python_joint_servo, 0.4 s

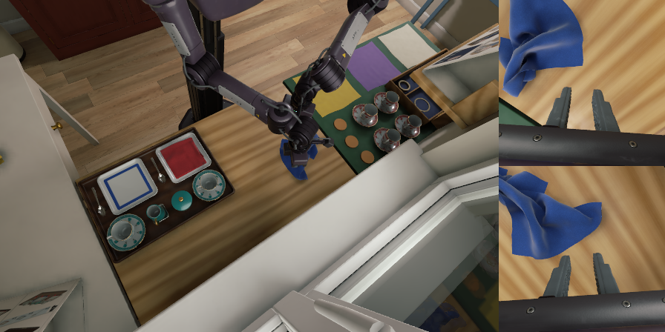R joints 15 -9 -15 82 -2 -89 -36, 537 -48 116, 12 12 -99, 80 -60 3, 28. L joints 62 22 -88 91 -80 -27 98, 411 46 114, 2 -1 -100, -85 -53 -1, 26. Torso joints 856. Base. Camera 630 -444 886, -21 30 -93, 62 78 12
right.servo_j([0.254, -0.151, -0.255, 1.423, -0.035, -1.555, -0.621])
right.gripper.move(0.028)
left.servo_j([1.079, 0.381, -1.544, 1.583, -1.393, -0.474, 1.704])
left.gripper.move(0.026)
torso.move(0.856)
base.move(0.000, 0.000, 0.000)

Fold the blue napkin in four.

right.servo_j([0.486, -0.130, -0.223, 1.048, -0.506, -1.377, -0.123])
left.servo_j([1.125, 0.301, -1.651, 1.406, -1.280, -0.392, 1.646])
